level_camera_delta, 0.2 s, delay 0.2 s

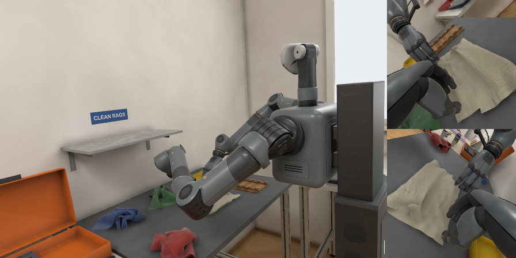R 70 455 1285, -1 100 0, -75 -1 -67, 28, tips 17 25 123, 26 69 124, 6 70 125, -15 69 121. L -56 462 1147, 1 100 1, -74 1 -68, 28, tips 17 -25 123, 26 -69 125, 6 -68 124, -15 -69 121. Base. Camera 502, -1 13 99, 100 8 0

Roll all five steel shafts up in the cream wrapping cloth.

R499512496500492500500t500500500i500500500m500500499r500500500 L495512501500499500501t500500500i500500500m500500500r500500499 B500500500
